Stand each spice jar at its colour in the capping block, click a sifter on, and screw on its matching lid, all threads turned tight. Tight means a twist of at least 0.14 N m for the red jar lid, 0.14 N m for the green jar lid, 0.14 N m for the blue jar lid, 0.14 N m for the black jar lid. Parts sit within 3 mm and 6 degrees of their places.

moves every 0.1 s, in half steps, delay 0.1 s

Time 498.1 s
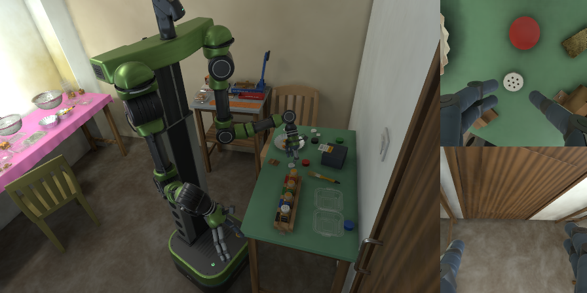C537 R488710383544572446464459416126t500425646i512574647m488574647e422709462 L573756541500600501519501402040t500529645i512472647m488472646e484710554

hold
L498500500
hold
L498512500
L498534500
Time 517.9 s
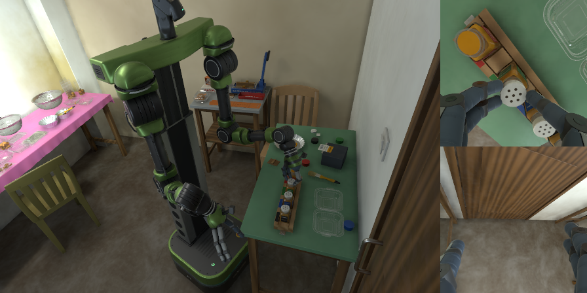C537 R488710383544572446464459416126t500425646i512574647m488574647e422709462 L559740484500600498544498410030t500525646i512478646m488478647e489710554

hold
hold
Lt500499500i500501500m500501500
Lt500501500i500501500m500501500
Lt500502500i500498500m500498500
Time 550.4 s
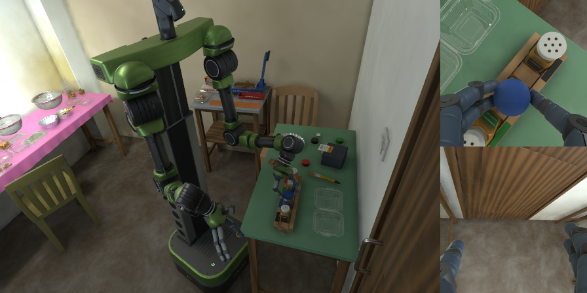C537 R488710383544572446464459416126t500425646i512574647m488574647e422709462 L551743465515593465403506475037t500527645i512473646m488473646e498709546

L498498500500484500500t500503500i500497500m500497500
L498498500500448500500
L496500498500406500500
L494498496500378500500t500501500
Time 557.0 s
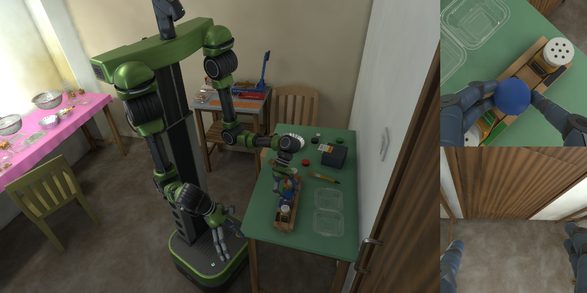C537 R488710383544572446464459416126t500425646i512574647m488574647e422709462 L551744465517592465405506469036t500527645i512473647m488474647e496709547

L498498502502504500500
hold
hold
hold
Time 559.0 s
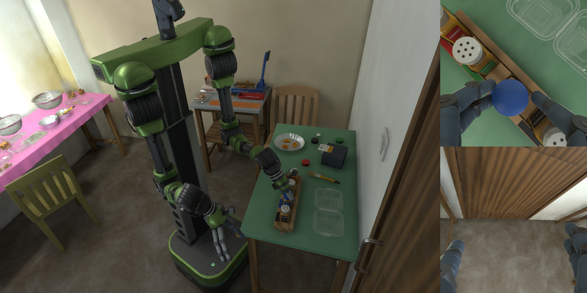C537 R488710383544572446464459416126t500425646i512574647m488574647e422709462 L552744464533593518535506406046t500532645i512469647m488469647e492709547

hold
hold
L500498502500502500500t500496501i500505500m500504500
L498498504500504500500i500506500m500505500
L498498504500508500500t500495500i500501500m500505500
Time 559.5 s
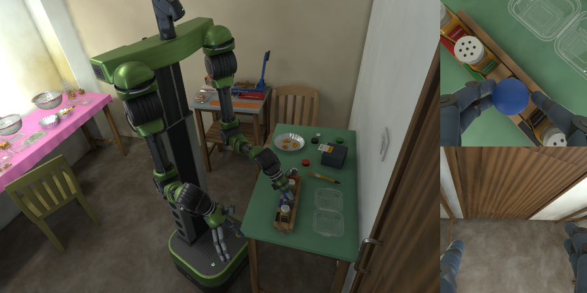C537 R488710383544572446464459416126t500425646i512574647m488574647e422709462 L552744464533592519535506407045t500531645i512469647m488469647e492709547

L498500504500516500500t500494500m500505500
L498500506500552500500t500496499i500504499m500502499
L496500508500592502500t500491497i500510497m500507498
L496500510500622500500t500488496i500514497m500511497
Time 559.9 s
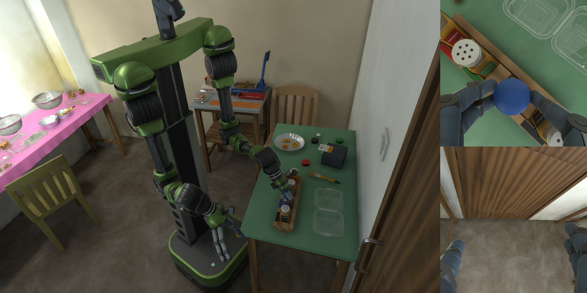C537 R488710383544572446464459416126t500425646i512574647m488574647e422709462 L551744464536592513517507402038t500527646i512471647m488472647e490710551

L498500510498634500500t500487496
L500498508498638500500t500485495i500513497m500511497
L500498508498638500500t500484495i500514497m500512497
L502498506498638500500t500483494i500514496m500513496
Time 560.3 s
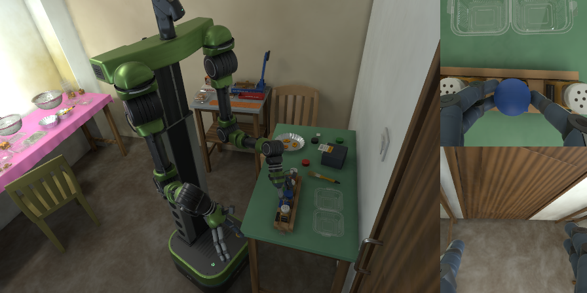C537 R488710383544572446464459416126t500425646i512574647m488574647e422709462 L551744465534593484443507418036t500527645i512473647m488474646e490710553

L504498506498632500500
L502496504498594502500i500515496m500513497
L500496502500550502500
hold
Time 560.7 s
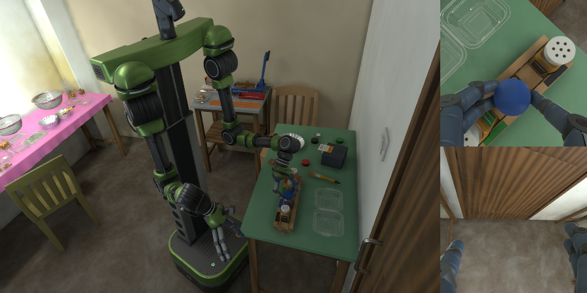C537 R488710383544572446464459416126t500425646i512574647m488574647e422709462 L551744466516592465404506472035t500526645i512473647m488475646e497709547

hold
hold
Lt500487496i500511497m500508498
Lt500496499i500504499m500503499
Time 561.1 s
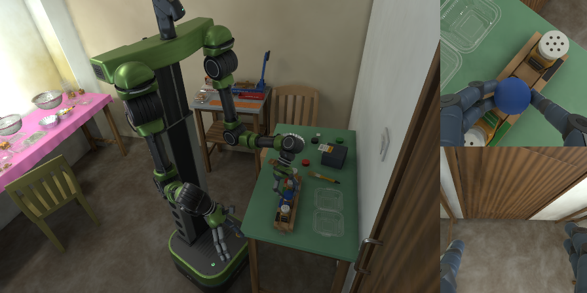C537 R488710383544572446464459416126t500425646i512574647m488574647e422709462 L551744466515593465404506474036t500527645i512473647m488475646e497709546

Lt500501500i500499500m500499500
Lt500502500i500498500m500498500
Lt500503500i500497500m500497500
Lt500504500i500496500m500496500
Li500497500
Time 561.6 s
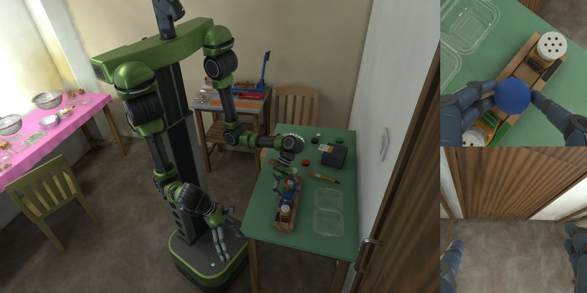C537 R488710383544572446464459416126t500425646i512574647m488574647e422709462 L551743465515593465403506476042t500530645i512470647m488472646e498709546

hold
hold
hold
L498476502500492500500t500501500m500499500
L502452506500482500500
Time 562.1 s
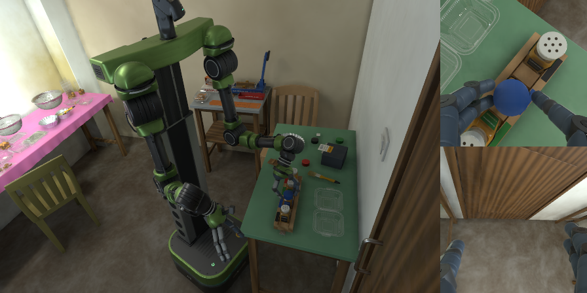C537 R488710383544572446464459416126t500425646i512574647m488574647e422709462 L551743465515593465403506476047t500532645i512468647m488469646e498709546

L519434523500470500500m500499501
L537434547500460502500m500499501
L560456572500454502500
L575480590500452502500
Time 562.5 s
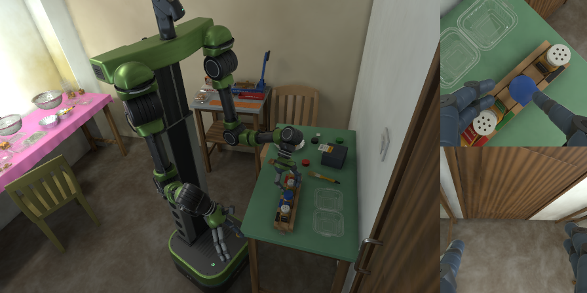C537 R488710383544572446464459416126t500425646i512574647m488574647e422709462 L555733470520593468409506458048t500533645i512468647m488468647e497709547

L585500600500452502500
L587508604502452502500
L587510604502452502500
L587508602502450502500
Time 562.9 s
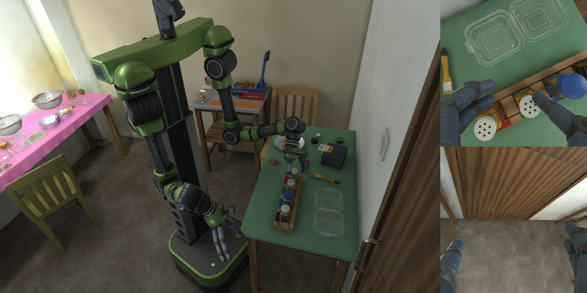C537 R488710383544572446464459416126t500425646i512574647m488574647e422709462 L570733487527593475425504434048t500533645i512468647m488468647e496709550

L587508602500450500500
L587508602500450500500
L585508602500452500500
L587508602502452502500
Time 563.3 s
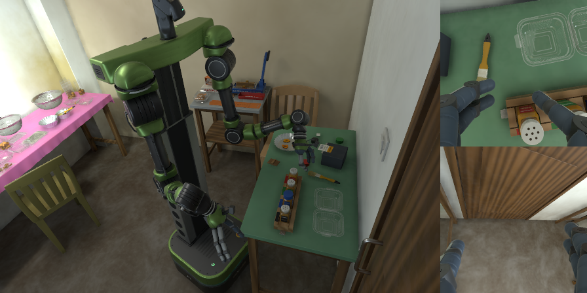C537 R488710383544572446464459416126t500425646i512574647m488574647e422709462 L585735505531594484447503415048t500533645i512468647m488468647e498709551

L587508600502452502500
L587508602500450502500
L587508602500450500500
L587508602500450500500
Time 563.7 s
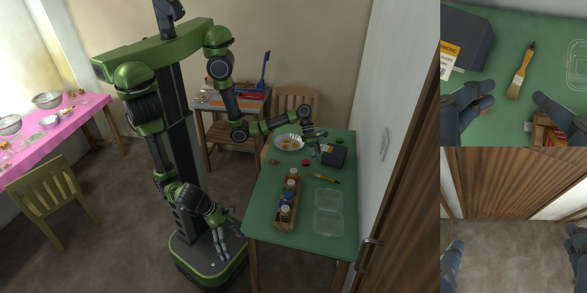C537 R488710383544572446464459416126t500425646i512574647m488574647e422709462 L600736522533594493474502404048t500533645i512468647m488468647e504709552

L587508600500452500500
L587508602500452500500
L587506602500452500500
L587506602500450500500
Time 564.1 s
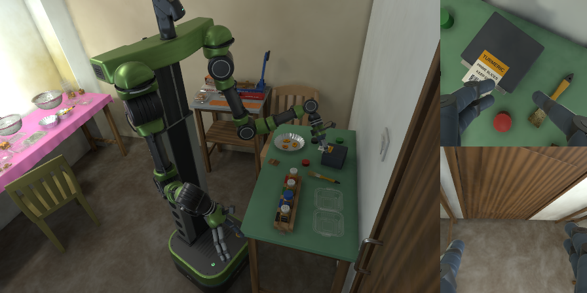C537 R488710383544572446464459416126t500425646i512574647m488574647e422709462 L616738540533594502502502400048t500533645i512468647m488468647e512707554

L585506600500450500500
L585508600500452500500
L587508600498452500500
L587508600498452500500
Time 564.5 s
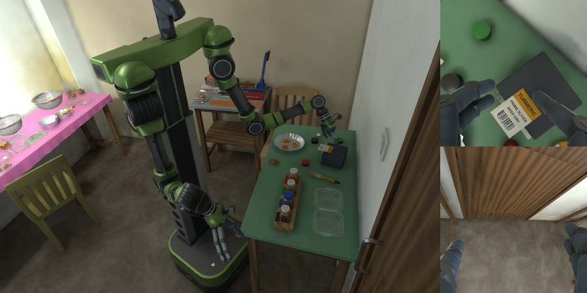C537 R488710383544572446464459416126t500425646i512574647m488574647e422709462 L631740558530595511531501405048t500533645i512468647m488468647e523703558

L587510600498450500500
L585518596500450500500
L574540584500452500500
L558564566500456498500
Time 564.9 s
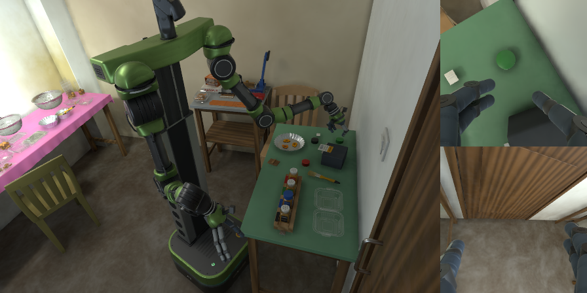C537 R488710383544572446464459416126t500425646i512574647m488574647e422709462 L646743575524595518558501418048t500533645i512468647m488468647e536697563

L535572543500464498500
L517564522500472498500
L504540506500484498500
hold
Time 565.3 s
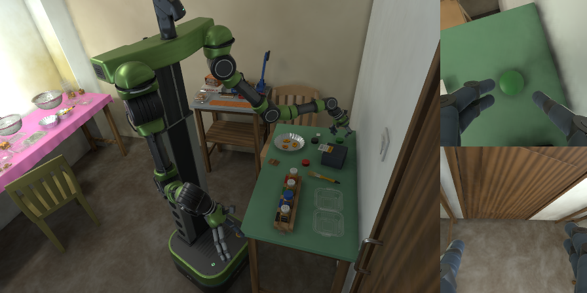C537 R489710384544572446464459416126t500425646i512574647m488574647e422709462 L653754583520595522574500432048t500533645i512468647m488468647e544691566

hold
hold
hold
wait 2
L498496498
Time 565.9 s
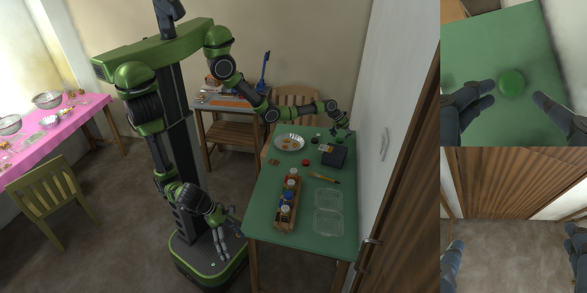C537 R488710383544572446464459416126t500425646i512574647m488574647e421709462 L653756583520595523575500434048t500533645i512468647m488468647e544691565

L496496498
hold
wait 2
L502518504t500502501i500498500m500498500
L506540510500498500500
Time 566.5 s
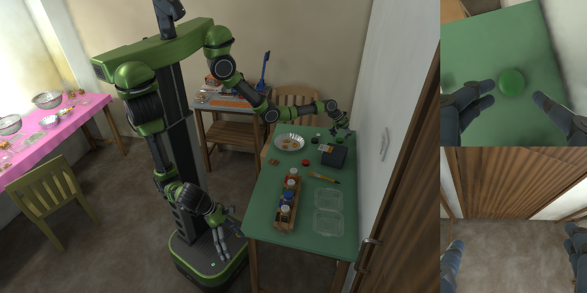C537 R488710383544572446464459416126t500425646i512574647m488574647e422709462 L652756583520595523575500434048t500533645i512468647m488468647e544691565

L508552514t500502500
L508548514
L504532508
hold
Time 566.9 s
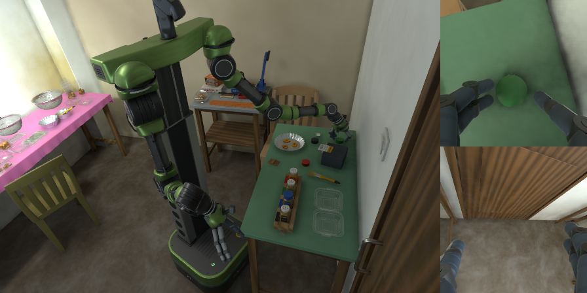C537 R489710383544572446464459416126t500425646i512574647m488574647e422709462 L654764585520595523575500434052t500535645i512466647m488466647e548687567

hold
hold
hold
Lt500496500i500504500m500504500
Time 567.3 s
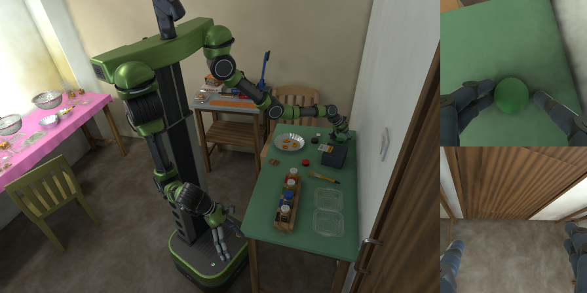C537 R488710383544572446464459416126t500425646i512574647m488574647e421709462 L654765585520595523575500434052t500535645i512466647m488466647e549687567

Lt500495500i500505500m500505500
Li500505500
Lt500495500i500505500m500505500
Lt500495500i500505500m500505500
Lt500495500i500505500m500505500
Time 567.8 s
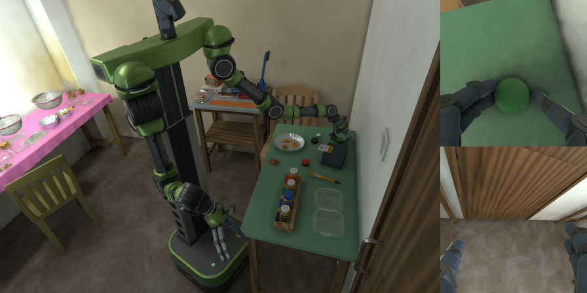C537 R488710383544572446464459416126t500425646i512574647m488574647e422709462 L654765585520595523575500434043t500530645i512471647m488469647e549687567

Lt500500501i500501500m500505500
Lt500501500m500505500
Lm500505500
Lt500497499i500502499m500501499
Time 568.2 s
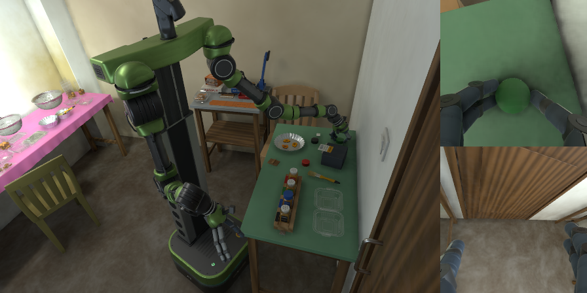C537 R488710383544572446464459416126t500425646i512574647m488574647e422709462 L654765585520595523575500434039t500529646i512473647m488473647e549687567

Lt500492498i500505499m500503499
Lt500488497i500508498m500506498
L498494500t500487497i500509498m500508498
L498474500500502498500t500489497i500510498m500509498
L498448500500504498500t500492498i500509498m500508499
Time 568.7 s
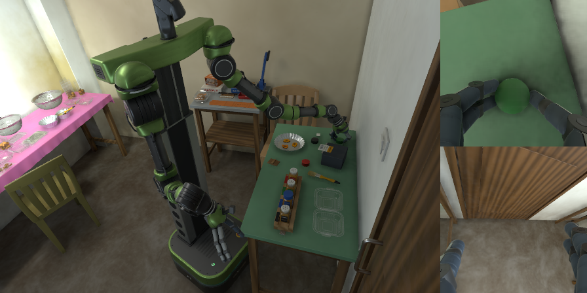C537 R488710383544572446464459416126t500425646i512574647m488574647e422709462 L654765585520595523575500434036t500527645i512473647m488473646e549687567

L496414498500506498500t500494499i500507499m500506499
L490392492500508500500
L473384477500508500500i500507498
L453394457500508500500t500491498i500508498m500507498
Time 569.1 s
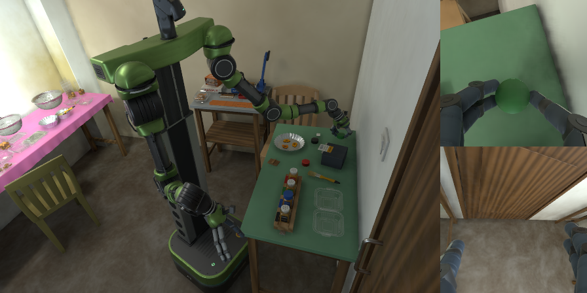C537 R488710383544572446464459416126t500425646i512574647m488574647e421709462 L654754584521595522573499432037t500527645i512473647m488473647e545690566

L430420434500508500500t500490497m500508498
L416448418500510502500t500489497i500509498
L405472409500510502500m500508498
L403484405500510502500
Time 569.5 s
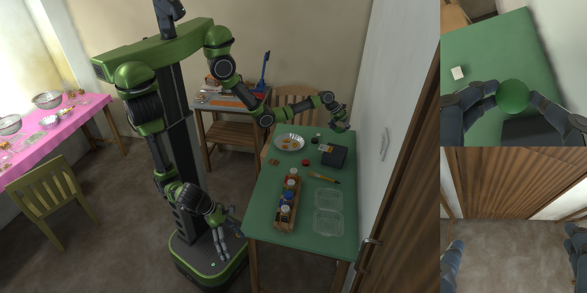C537 R488710383544572446464459416126t500425646i512574647m488574647e422709462 L644739575523595521569499428036t500527645i512474647m488474646e535697562

L403490405500508500500
L403490405500508500500
L403490405500510500500
L403490405500510502500
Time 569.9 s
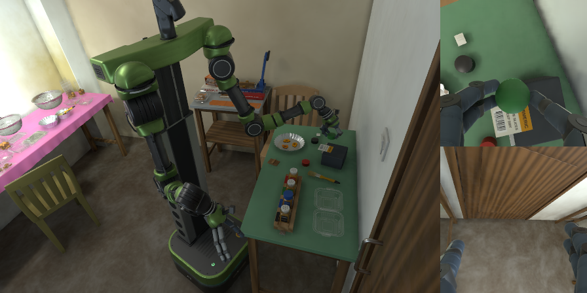C537 R488710383544572446464459416126t500425646i512574647m488574647e422709462 L628736558524595520565500424036t500527645i512474647m488474646e520705556

L403490405500510502500
L403490405500510502500
L403492405500510500500
L403492407498510500500
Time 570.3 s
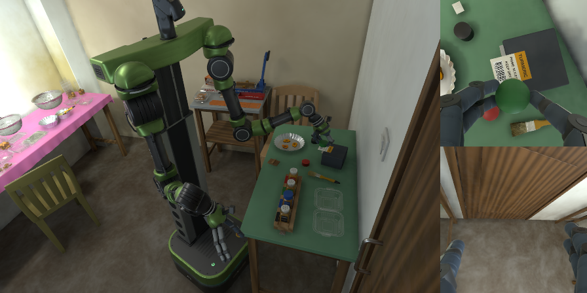C537 R488710383544572446464459416126t500425646i512574647m488574647e422709462 L610734539525595519560501420036t500527645i512474647m488474646e502709552

L403490407498508500500
L403490407498508502500t500491498
L405490405500508502500t500490497
L405490407500510502500t500491498
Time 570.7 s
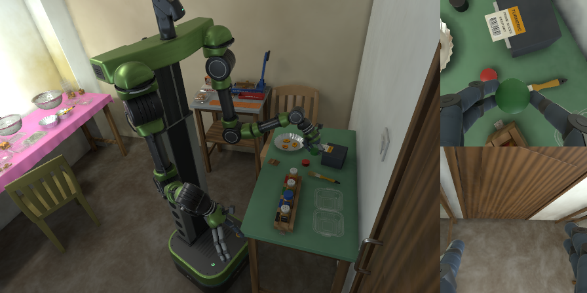C537 R488710383544572446464459416126t500425646i512574647m488574647e422709462 L595733525526595518556500417036t500527645i512474647m488474646e493710553

L405490407500510500500t500490497
L403490407498510500500
L403492407498510500500
L403492407498510502500
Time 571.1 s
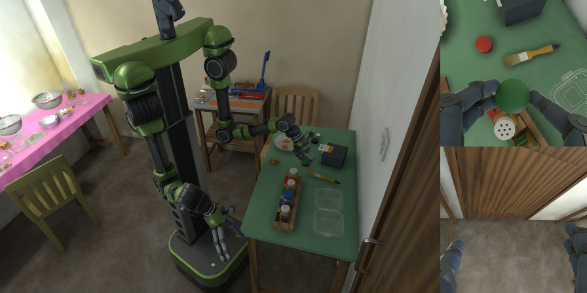C537 R488710383544572446464459416126t500425646i512574647m488574647e422709462 L579731508527595517552501414036t500527645i512474647m488474646e487710556

L405490407498510502500
L405490407500510502500
L407496409500510500500
L416506416500508500500
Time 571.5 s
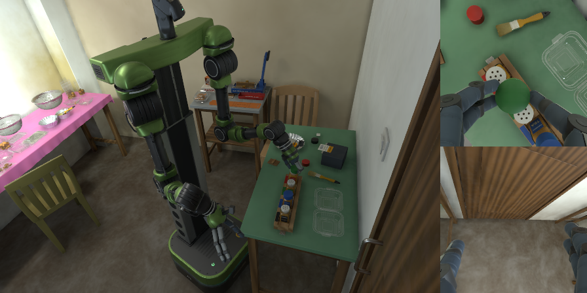C537 R488710383544572446464459416126t500425646i512574647m488574647e422709462 L561730489527595515546501411036t500527645i512474647m488474646e486710557

L436522440498506500500t500492498i500508498m500507498
L461534465498506502500t500490498i500509498m500508498
L484530486t500493499i500507498m500506499
hold
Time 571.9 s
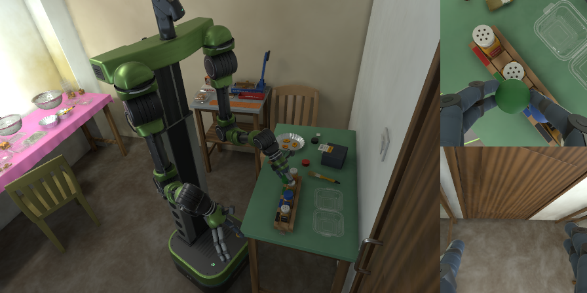C537 R488710383544572446464459416126t500425646i512574647m488574647e422709462 L551733479528595514543501410036t500527645i512474647m488474646e487710557

hold
hold
L498500502
hold
hold
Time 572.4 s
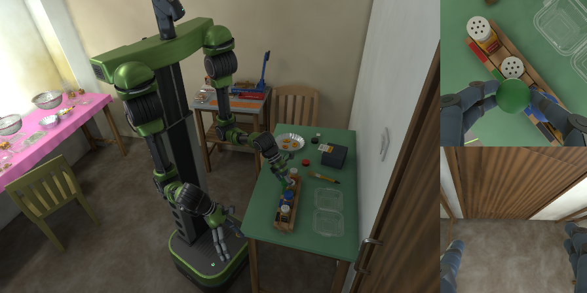C537 R488710383544572446464459416126t500425646i512574647m488574647e422709462 L551735479528595513542501409037t500528646i512474646m488474646e486710558

hold
L500500504
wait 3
L514500510498492500500
L531502519496486502500
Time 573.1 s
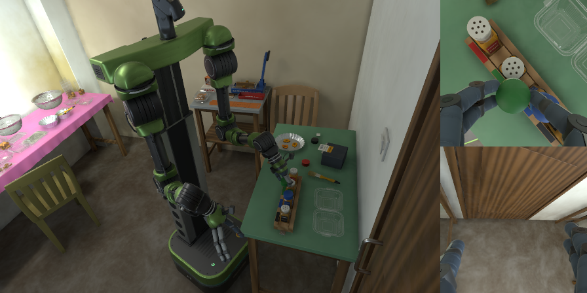C537 R488710383544572446464459416126t500425646i512574647m488574647e422709462 L551735479528595513542500409037t500528646i512474646m488474646e486710558

L543506525496480504500
L543510525496482504500
L531516517498488502500
L516522512
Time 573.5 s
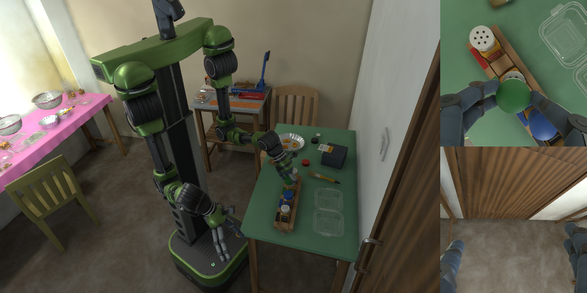C537 R488710383544572446464459416126t500425646i512574647m488574647e422709462 L557736482524596514550500413037t500528646i512474646m488474646e487710557

L504526506
L498524502
L498516500
L498508500500508500500
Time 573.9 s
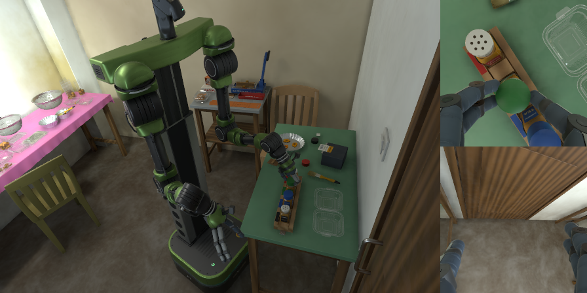C537 R488710383544572446464459416126t500425646i512574647m488574647e422709462 L559741484524596514552500415037t500528646i512474646m488474646e486710557

L498504504500544500500
L498504506500588500500t500491498
L498504508500622500500t500490497i500508498m500507498
L500502508500636500500t500489497i500509498m500508498
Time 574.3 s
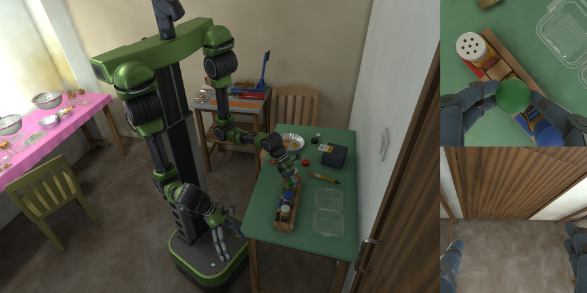C537 R488710383544572446464459416126t500425646i512574647m488574647e422709462 L559741484526596509533500406036t500528646i512474646m488474646e485710559

L500502508498638500500
L502502506498640500500
L504502504498640502500
L504502504500634502500
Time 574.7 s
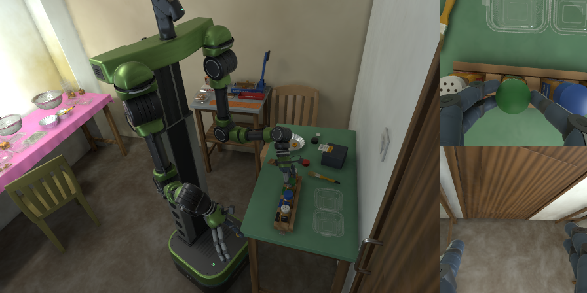C537 R488710383544572446464459416126t500425646i512574647m488574647e422709462 L559742484525596488455501411036t500527645i512474646m488474646e486710556

L504502502500594502500
L502502502500550502500
hold
hold
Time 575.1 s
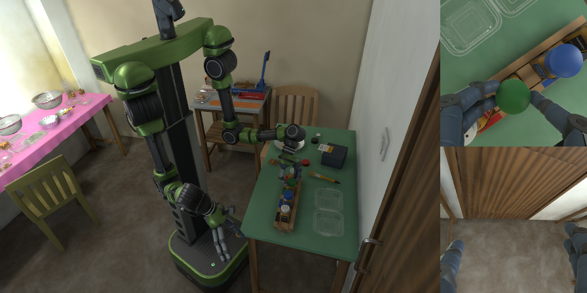C537 R488710383544572446464459416126t500425646i512574647m488574647e422709462 L559742484513596476412500452036t500527645i512474646m488474646e496709550

L498502502500502500500
hold
hold
L500502500500498500500t500492499i500506499m500506499
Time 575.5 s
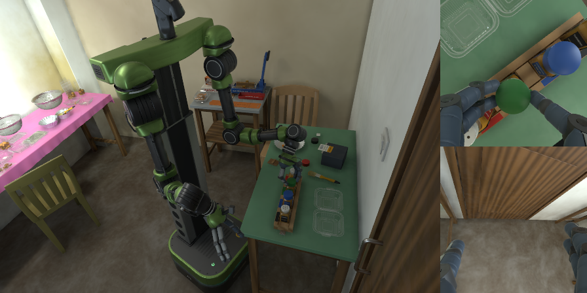C537 R488710383544572446464459416126t500425646i512574647m488574647e422709462 L559742484512596475411499454036t500527645i512474646m488474646e496709550

L500502500500496500500t500497500i500502500m500502500
L500502500500494500500t500501500i500499500m500499500
L498502500500486498500t500502500i500498500m500498500
L496504498500450496500t500503500i500497500m500497500
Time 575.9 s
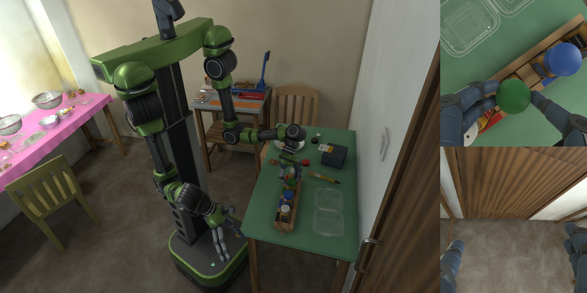C537 R488710383544572446464459416126t500425646i512574647m488574647e422709462 L559742484513596476413499451038t500529646i512473646m488473646e496709550

L494502498498410492500i500497500
L494500496498382490500m500498500
L494498496498372488500
L496498494500368488500t500501500i500499500m500499500
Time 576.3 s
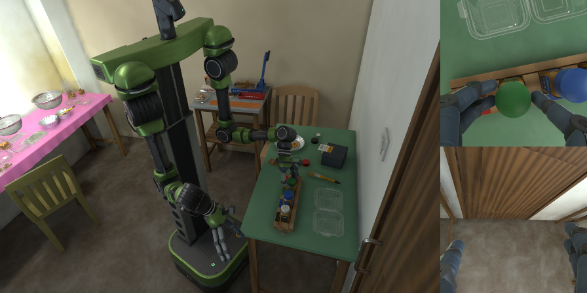C537 R488710383544572446464459416126t500425646i512574647m488574647e422709462 L559742484527595487448503415043t500531646i512470646m488471646e487710555

L498500494502368488500m500499500
L500500492504368488500i500499500
L502498490504376490500
L500496490502412492500
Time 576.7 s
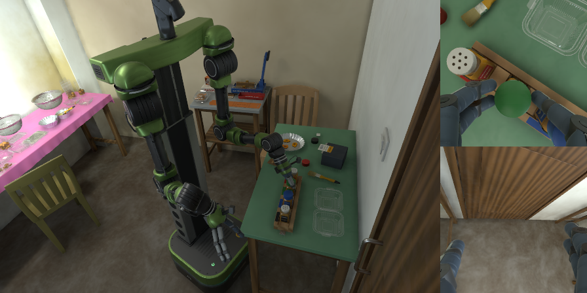C537 R488710383544572446464459416126t500425646i512574647m488574647e422709462 L559743484532593515524507403045t500532645i512470646m488470646e484710559

L500496496500452494500
hold
hold
hold
